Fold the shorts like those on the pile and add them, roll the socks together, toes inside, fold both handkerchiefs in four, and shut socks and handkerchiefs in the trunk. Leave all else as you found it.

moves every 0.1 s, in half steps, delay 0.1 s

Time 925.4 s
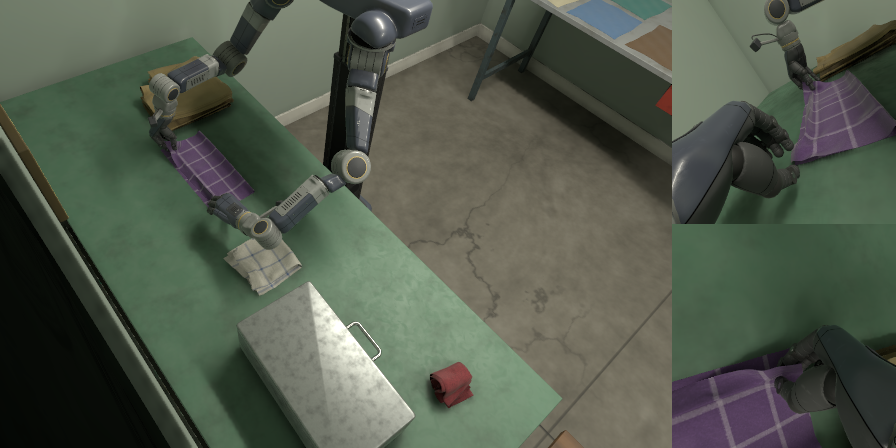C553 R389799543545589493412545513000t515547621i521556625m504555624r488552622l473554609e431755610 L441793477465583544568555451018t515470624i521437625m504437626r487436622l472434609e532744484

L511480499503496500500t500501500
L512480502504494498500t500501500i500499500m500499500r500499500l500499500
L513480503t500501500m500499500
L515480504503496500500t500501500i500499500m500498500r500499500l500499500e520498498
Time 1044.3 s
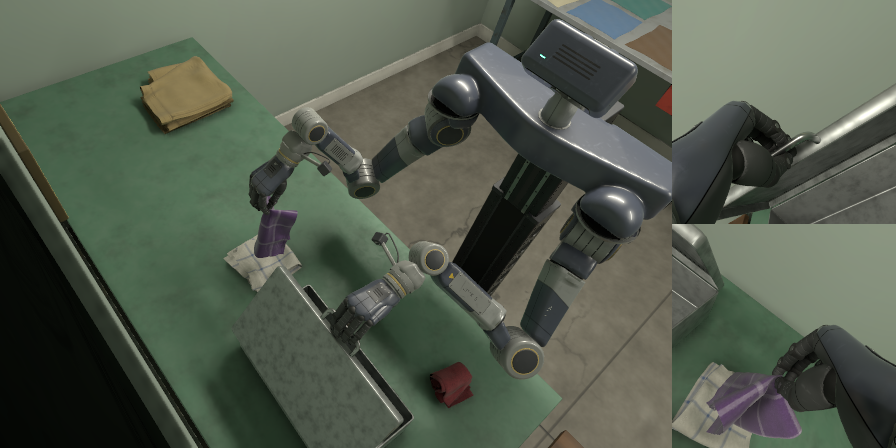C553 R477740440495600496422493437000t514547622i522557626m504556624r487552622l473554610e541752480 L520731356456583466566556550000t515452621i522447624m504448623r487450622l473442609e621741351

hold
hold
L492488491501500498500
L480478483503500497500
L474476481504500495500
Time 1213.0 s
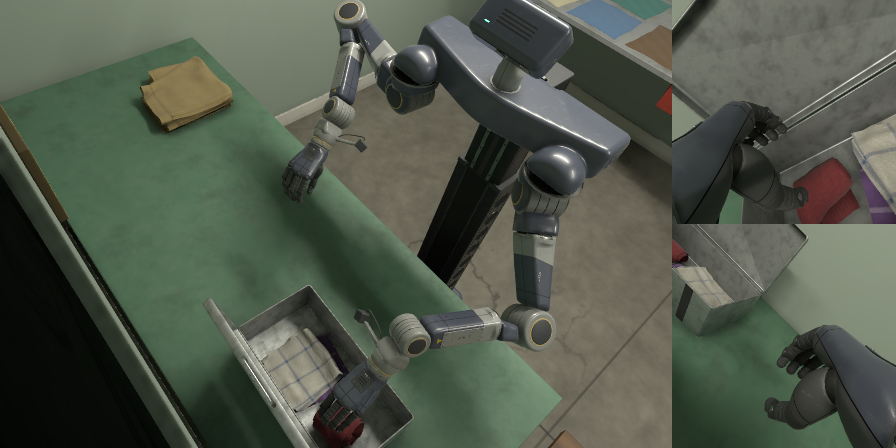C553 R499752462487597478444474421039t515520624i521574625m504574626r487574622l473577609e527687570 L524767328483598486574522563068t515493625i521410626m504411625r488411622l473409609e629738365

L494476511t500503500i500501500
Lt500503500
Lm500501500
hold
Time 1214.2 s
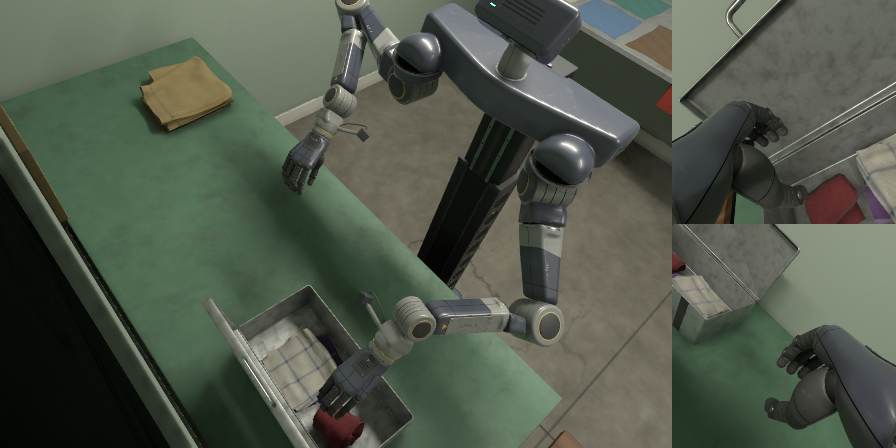C553 R499741463487597478444474421039t515520624i521574625m504574626r487574622l473577609e527677570 L522751330482597485575523562065t515493625i521413626m504413625r488412622l473411609e628728363

R503456500e497458497 L503456500e498458499
R502460501e497462497 L503460500e498460499
R502464501e496466499 L502464501e499462502
R502458501e497462497 L502458501e497458500
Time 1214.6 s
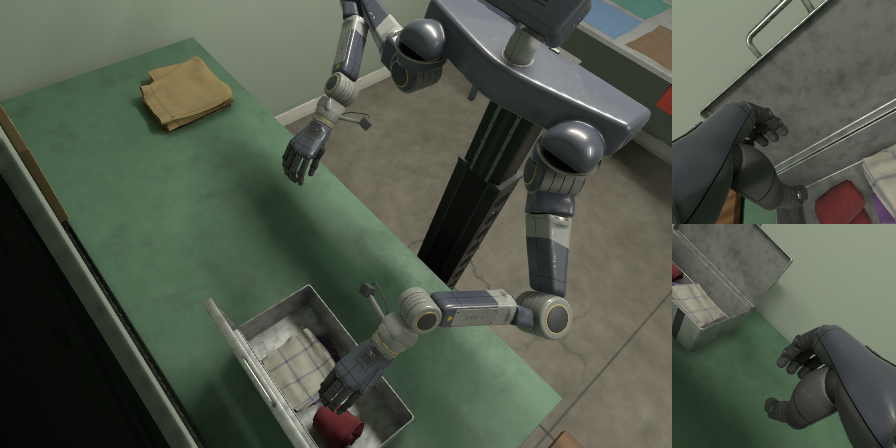C553 R499732462487597478444474421039t515520624i521574625m504574626r487574622l473577609e527667570 L522742330482597485575523562065t515493625i521413626m504413625r488412622l473411609e628719363

R503456500e497460497 L502456501e498456499
R502458501e497462497 L502458501e498458499
R502458501e497460497 L503458500e500460500
R502458501e498460499 L503458500e500460500
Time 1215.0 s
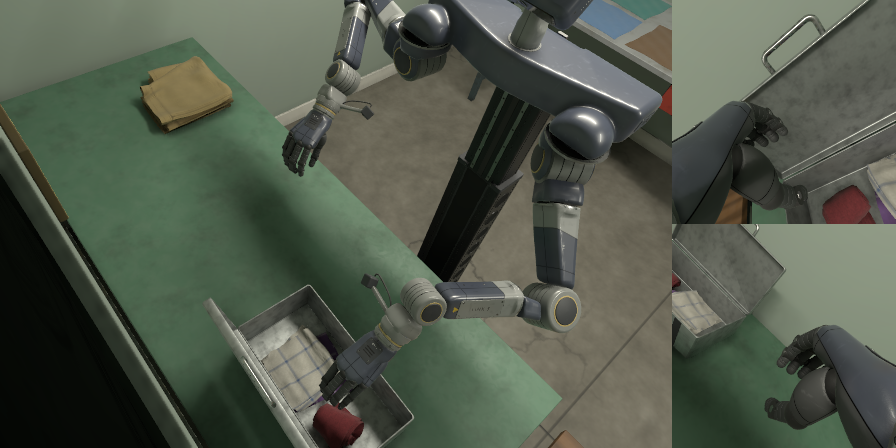C553 R499723462487597478444474421039t515520624i521574625m504574626r487574622l473577609e527659570 L522733330482597485575523562065t515493625i521413626m504413625r488412622l473411609e628710363

R504460501e497462497 L502460501e500460500
R504462501e496464499 L502462501e499460502
R502466501e496470499 L502464501e500460503
R502474501e497480500 L503474503e500468503
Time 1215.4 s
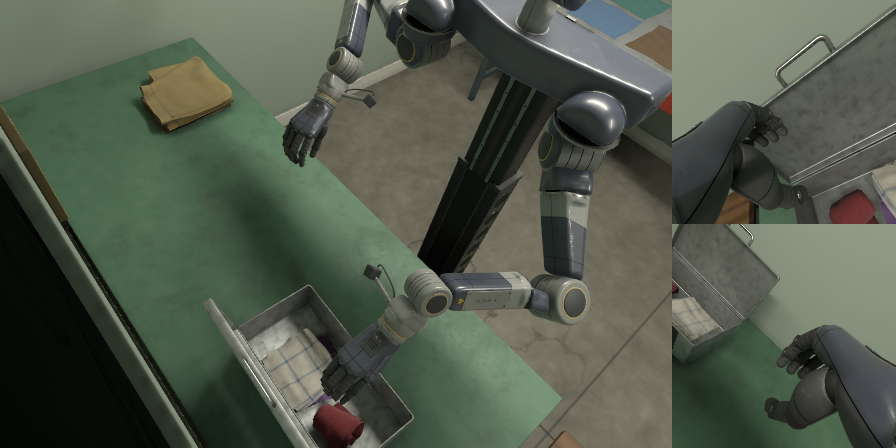C553 R499715462487597478444474421039t515520624i521574625m504574626r487574622l473577609e527650570 L522725330482597485575524562065t515493625i521413626m504413625r488412622l473411609e628701363

Re497492500 L504488501e502484501
R502496501 L503496500
hold
hold
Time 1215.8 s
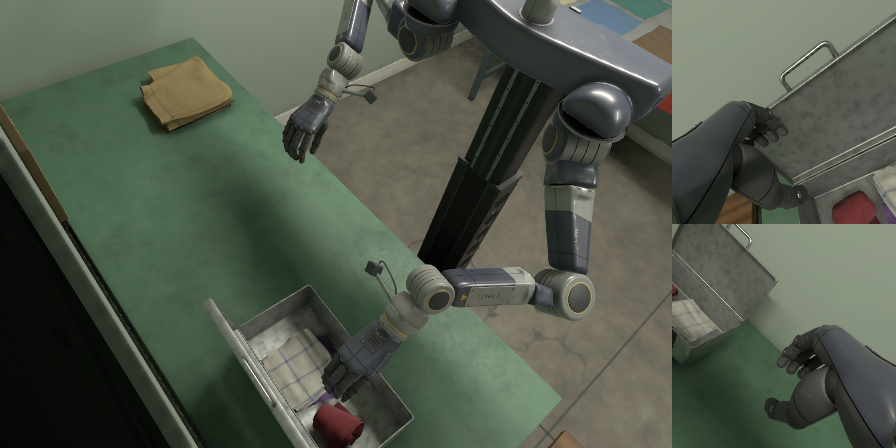C553 R499712462487597478444474421039t515520624i521574625m504574626r487574622l473577609e527647570 L522722330482597485575523562065t515493625i521413626m504413625r488412622l473411609e628697364

hold
L500460503499500502500t500499500m500502500r500501500l500501500
L499424504t500497500m500501500r500503500l500503500
L498412506499502502500t501488500i500505500m500503500e486458473
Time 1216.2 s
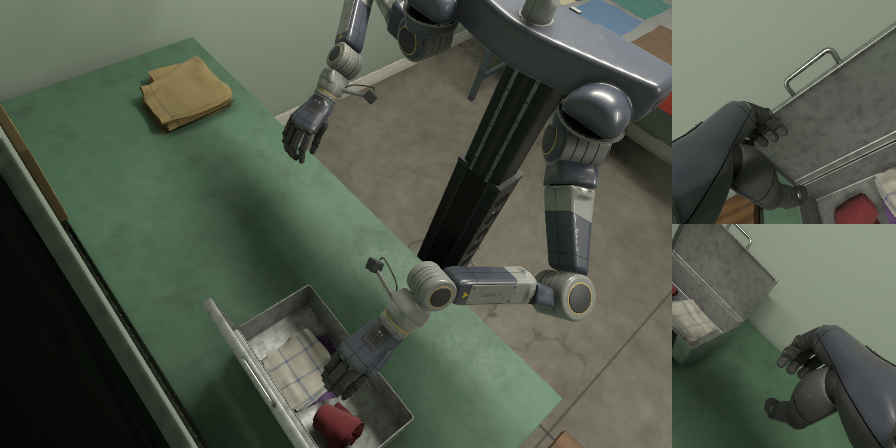C553 R499712462487597478444474421039t515520624i521574625m504574626r487574622l473577609e527647570 L522717330481597485575524562064t515493625i521413626m504414625r488413622l473412609e627696363

L495416506499502502500t500496500i500503500m500504500r500504500l500503500e485456474
L492420504i500503500e479458478
L490424502499500502500t500497500r500503500l500503500e477460481
L489430504497502503500t500491499i500504500m500502500e477462484
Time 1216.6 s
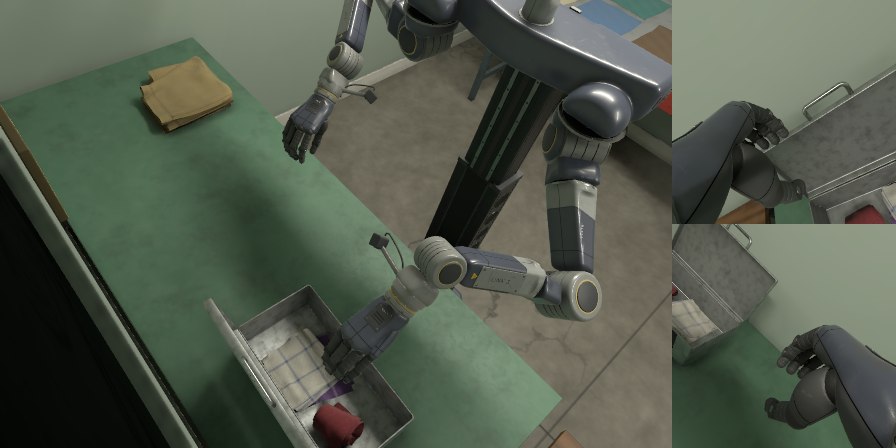C553 R499712462487597478444474421039t515520624i521574625m504574626r487574622l473577609e527647570 L520699331480597484575525561055t515487625i521416626m504418625r488417622l473416609e624687358

L489432504t500499500m500503500r500503500l500502500e477464487
L486436504t500501500i500501500m500501500e475460487
L485440503499502502500i500503500m500503500r500503500l500503500
L482444503t500496500i500502500m500501500
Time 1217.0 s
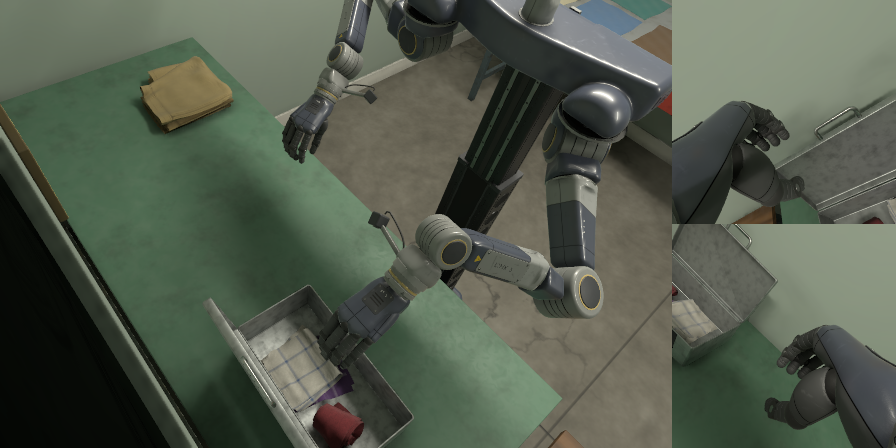C553 R499712462487597478444474421039t515520624i521574625m504574626r487574622l473577609e527647570 L516685332479596483576527560049t515484625i521419626m504420626r488420622l473418609e619679354

L482450503499500502500t500499500i500503500m500503500r500503500
L479454503497500503500t500497500i500502500l500502500
L480458502497502503500t500492498i500506499m500504499r500503500l500503500
L480464502t500499500i500502500m500501500
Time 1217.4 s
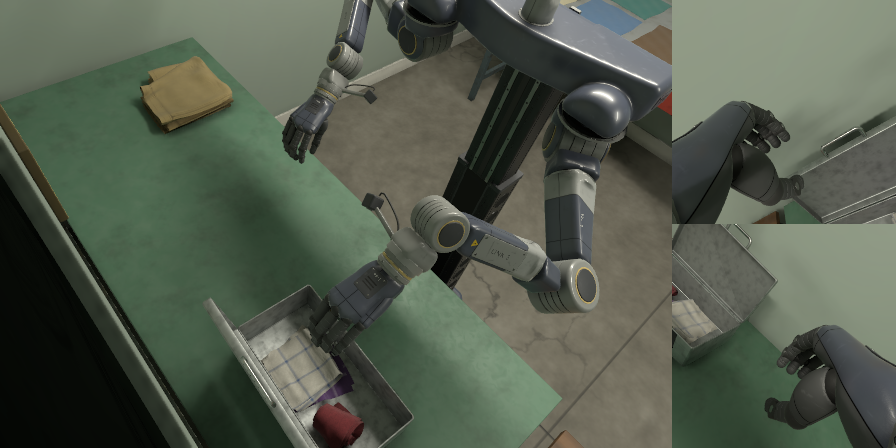C553 R499712462487597478444474421039t515520624i521574625m504574626r487574622l473577609e527647570 L511674332477596482576529559043t515481624i521423626m504423625r488423622l473421609e613672353

L477470502499502502500t500495499i500504499m500502499r500503500l499503500
L476476501t500502501i501502500m500503500
L476482501497500503500t500498500i500502500m500501500r500503500l500503500
L474488500497500503500t501491499i500505500m500502500
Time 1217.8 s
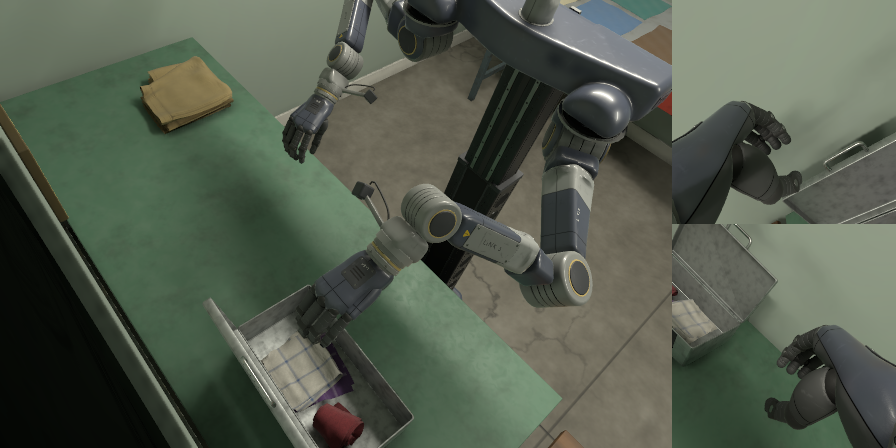C553 R499712462487597478444474421039t515520624i521574625m504574626r487574622l473577609e527647570 L506669332476595482576530558036t515478624i521427625m504426625r488426622l472425609e608667353

L472492500t500501500i500501500m500501500r500503500l500503500e476488507
L466494498497502503500t500496499i500503499m500502500e474484507
L458496494t499502500i500502500m500502500r500503500l500503500e468484510
L451498491t500500501m500504501e458484517
